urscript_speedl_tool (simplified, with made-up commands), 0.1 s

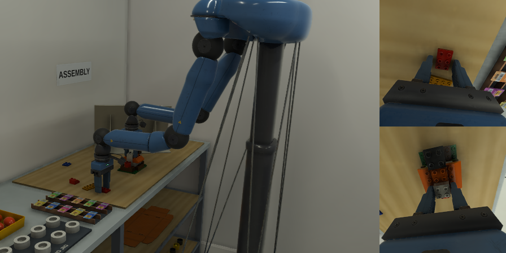R -251 599 1750, 0 100 0, 94 0 -35, 37. L -332 667 1488, 0 100 0, -40 0 -91, 45. Base. Camera 690, 1 25 97, 100 -6 0

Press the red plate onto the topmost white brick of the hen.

right: speedl(in_tool([0.000, 0.000, 0.000, 0.00, 0.00, 0.00]), a=5)
right: rq_move(154)
left: speedl(in_tool([0.000, 0.000, 0.000, 0.00, 0.00, -0.04]), a=5)
left: rq_move(130)
set_base([0.000, 0.000, 0.00])
